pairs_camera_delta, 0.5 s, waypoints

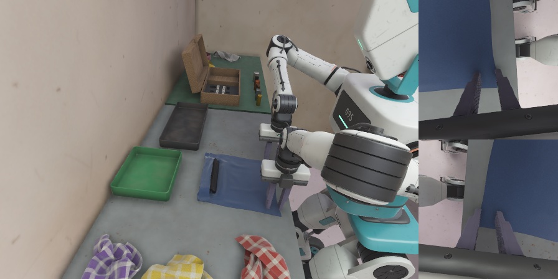R 240 94 925, -4 81 58, -99 -10 7, 28. L 210 210 761, -4 81 58, 99 10 -7, 28. Base. Camera 624, 4 -81 -58

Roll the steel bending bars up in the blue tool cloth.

R: position x=-1 y=+5 z=+3 grip=-8 | L: position x=-1 y=+5 z=+4 rotation rx=+0.0 ry=+0.0 rz=+0.0 grip=-8 | base forward=+0 left=+0 turn_left=+0.0
